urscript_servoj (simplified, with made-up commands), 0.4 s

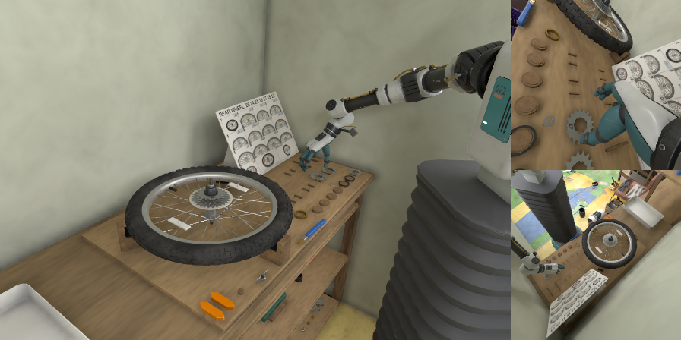R joints -19 70 59 126 -48 -80, 265 -645 849, 2 0 -100, 93 38 1, 84, tips 15 -3 124, 24 96 125, 7 96 125, -10 40 66, -21 40 59. Torso joints 444. Base. Camera 559 646 1477, -4 -89 -45, -100 2 4
servoj([-0.3392, 1.2304, 1.0299, 2.1969, -0.8324, -1.4007])
rq_move(32)
set_thumb([0.015, -0.003, 0.124])
set_index([0.024, 0.096, 0.125])
set_middle([0.007, 0.096, 0.125])
set_ring([-0.010, 0.040, 0.066])
set_little([-0.021, 0.040, 0.059])
set_torso([0.444])
set_base([0.000, 0.000, 0.0000])

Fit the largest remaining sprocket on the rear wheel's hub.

servoj([-0.3168, 1.1997, 0.9309, 2.2332, -0.8979, -1.5063])
set_middle([0.007, 0.097, 0.125])
set_base([0.000, 0.000, -0.0006])
